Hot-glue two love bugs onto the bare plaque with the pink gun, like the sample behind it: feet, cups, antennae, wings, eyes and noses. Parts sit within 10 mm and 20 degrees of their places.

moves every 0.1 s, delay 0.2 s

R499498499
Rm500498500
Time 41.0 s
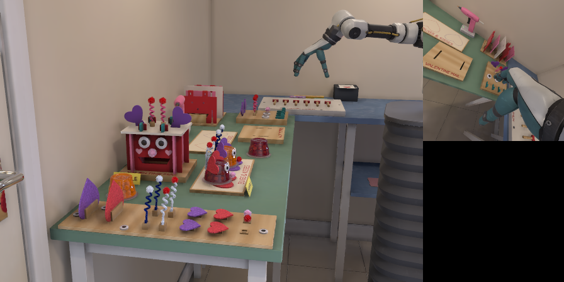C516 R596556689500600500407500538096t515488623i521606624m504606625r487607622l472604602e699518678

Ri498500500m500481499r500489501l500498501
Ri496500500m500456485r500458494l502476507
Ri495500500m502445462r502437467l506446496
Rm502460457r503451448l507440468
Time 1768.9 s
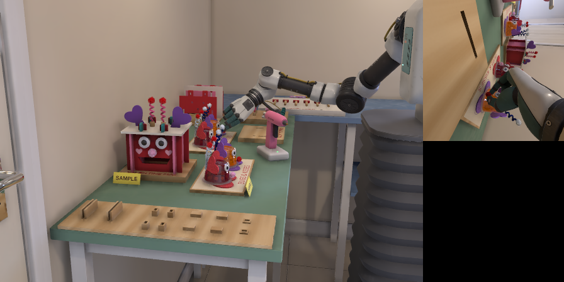C516 R511600651424562517480502402000t516535624i516555625m506545563r490543556l478542551e621566628

R499499496513497509500t501504499m500499502r500499501l501499501
R497500497509498506500r500499502
R496499499504499503500m500500502l501499502
Rt500504499m500500502r500500502
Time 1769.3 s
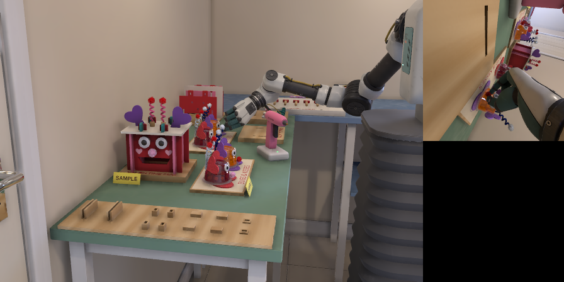C516 R511600650416549523484517403000t516535624i517555625m506544564r490542557l478542552e624569627

hold
hold
Ri500496499m500500501
hold
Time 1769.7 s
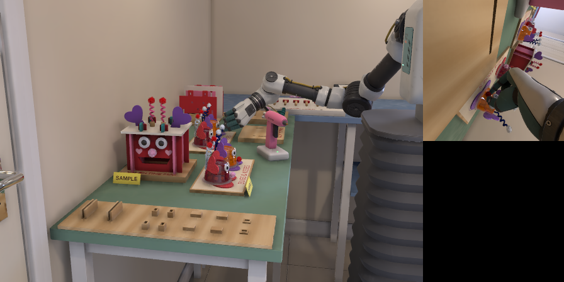C516 R510600650415547523484518403001t516534624i517556625m506544566r490542559l479541553e624569627

hold
Rt501504499m500500501r500499501l500499501
hold
Rt501503500i501496499m500500501r500499502l500499501
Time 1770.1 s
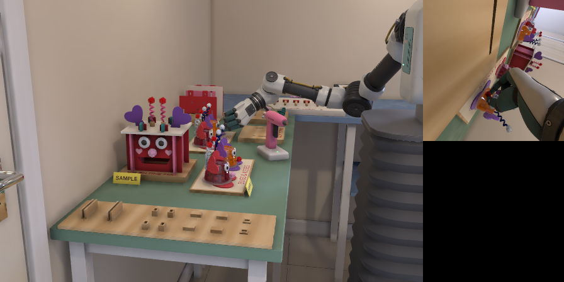C516 R510600650415547523484518403002t516534624i516556626m506544567r490542559l479541554e624569627

Ri500497499m500500502l501500501
Rt500502499r500500502l501500502
Rt500502499i500498499m500499502
hold
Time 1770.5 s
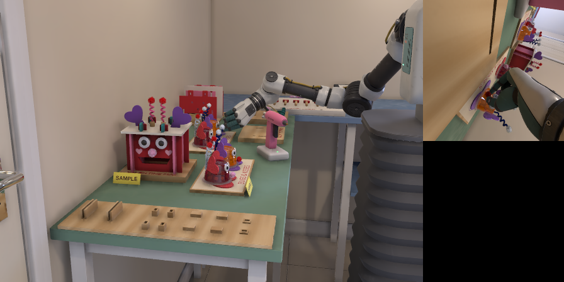C516 R510600650415547523484518403002t516533625i516556626m506544569r490541561l479540555e624569627

Rt500503499i500497499m500500502r500500501l500500501
Rt500505499i501495499m500501500
Rm500500499r500500499l500500499
Rm500500498r500500498
Rt500504499m500500498
Rt500503499i500497498
Rt500502500i500497499m500500501
Ri500498499r500500501l501500501
Rt500504499i500496499
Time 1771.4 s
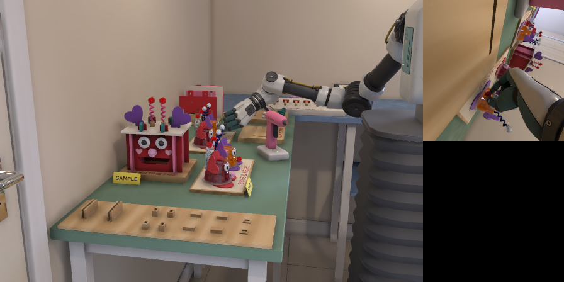C516 R510600650415547523484518403001t516534624i516556626m506544569r490541561l478540556e624569627

Rl501500500
Rt500503499i500497499m500500499
Rt500502499
Rm500500501
Rt500503499m500500501
Rt500504499i500496499
Rt500505499m500500499r500500499
Rm500500498
Ri501495498l500501499
Rt500504499r500500499
Ri500496499
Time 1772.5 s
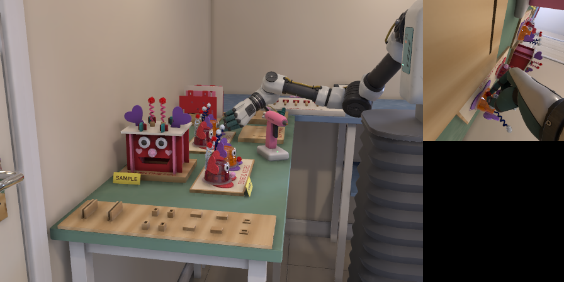C516 R510600650415547523484518403001t516534624i516556626m507544569r490541561l479540556e624569627

hold
hold
hold
Rt500502500i500497499
Rm500500501r500500501l500499501
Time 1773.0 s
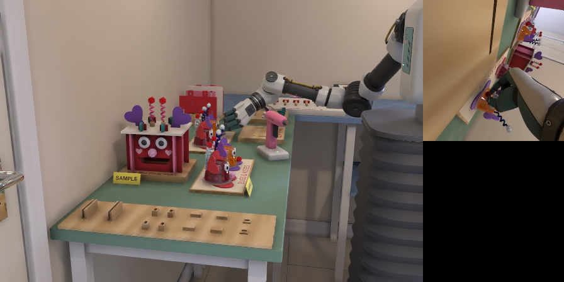C516 R510600650415547523484518403001t515534624i516555626m507544568r490541561l479540555e624569627

Rt500501500i500498499
Rm500500502r500500502l500499502
Ri500499499m500500502
Rm500500502r500500502
hold
Rt500504499i500496499
Ri501495499m500500499r500500499l501500499
Rm500500498r500500498l501501499
Rt500504499l500501498
Rm500500498r500500498
Rt500503499i500497499m500500499r500500499
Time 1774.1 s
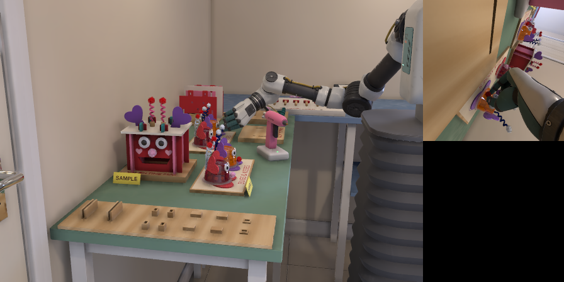C516 R510600650415547523484518403001t515534624i516556625m507544570r490541562l479540556e624569627

Rt500502499i500498499l501500501
Rm500500501r500500501
Rm500500502
Rt501504499i501496499m500500501
Rm500500499
Rt500504499r500500499l500500499
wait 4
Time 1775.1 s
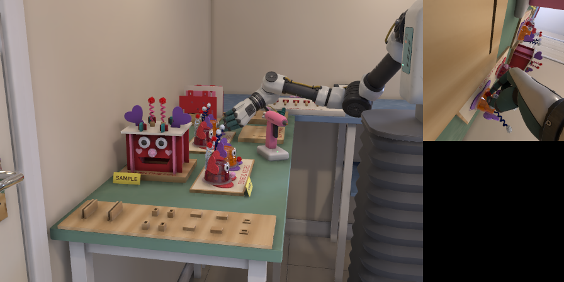C516 R510600650415547523484518403001t515534624i516556625m507544569r490541561l479540555e624569627

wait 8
R501498499
R502498498
hold
hold
hold
hold
hold
hold
Rt500502500i500498500
Rt501500500i500499500
Rt500498500i500502500
R501498499t500496500i500504500
Rt500493500i499510500m500500501r500500501l500500501
Rt500495500m500500502r500500502l500500502
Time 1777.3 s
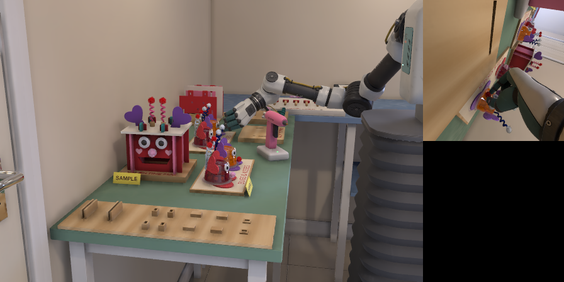C516 R510600650415547523484518403003t515532624i516556626m507544569r490541561l479540555e624569627

Rt500499500r500499503l500499503
Rm500500502r500500502
Rm500500502r500500502
Rm499500502r500500502l500500501
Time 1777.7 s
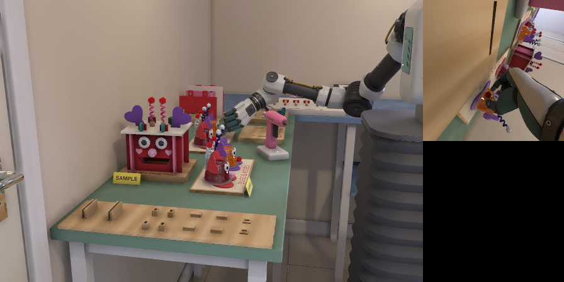C516 R510600650415547523484518403013t515527624i516565626m507544571r491540563l479540557e624569627

Rm499500502
Rm500500502
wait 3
R502497499
R508494497
R516489495
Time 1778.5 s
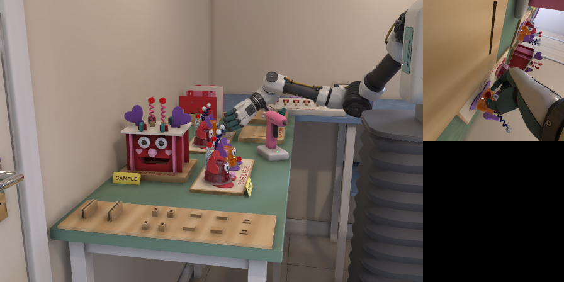C516 R510600650415547523484518403012t515528624i515566626m507544574r491540566l478539559e624569627

R524482493
R527474492
R525467492
R520463493500500500500
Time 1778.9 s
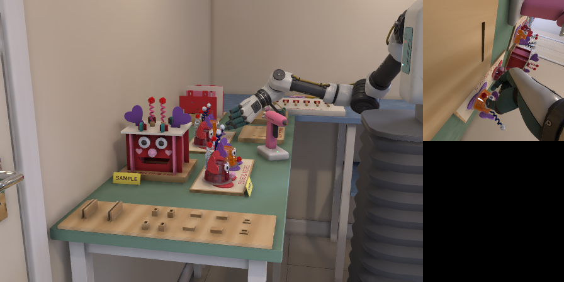C516 R516596649415547523484518403012t515528624i515566626m507544574r491540566l478539559e631567630

R514467494
R509476495
R505487497
hold
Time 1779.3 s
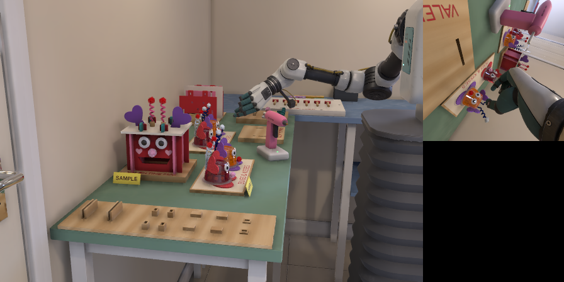C516 R523584647415547523484519403012t515528624i515566626m507544574r491540566l478539559e643557640

hold
hold
Rt500499500i500502500
Rt500490502i500512502m499501512
Rt500476502i501524502m498513534
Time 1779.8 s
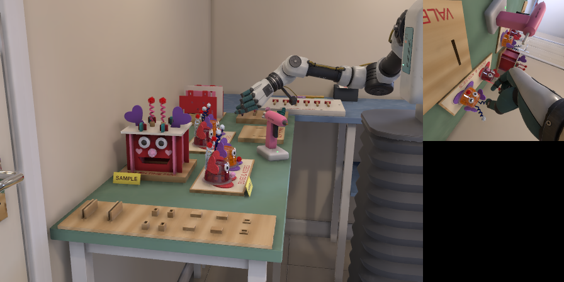C516 R524582647415547523484518403012t515528624i515566626m507544574r491540566l478539559e645554642

Rt500467499i504531499m498541546
Rt500470496i507526496m499553536
Ri507515496m502547515
Rt500492498m502526502
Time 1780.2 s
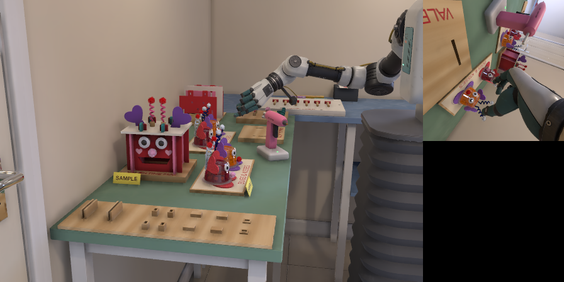C516 R524582647415547523484518403067t515500626i518595627m504569618r491540566l478539559e645554642

hold
hold
hold
Rm500501500
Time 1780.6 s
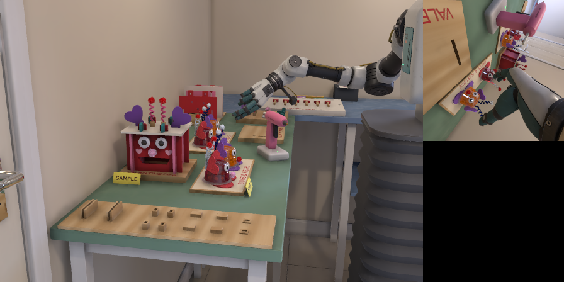C516 R524582647415547523484518403096t515488623i524605624m506606625r491540566l478539559e645554642

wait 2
R501497497499501499500t500502501i500499501m500499500
R504494490495505495500t500517502i500483502m500488500
R507490482490509490500i500483501
R511486472485514485500m500488500
R513482466481518482500t500507499m500489500
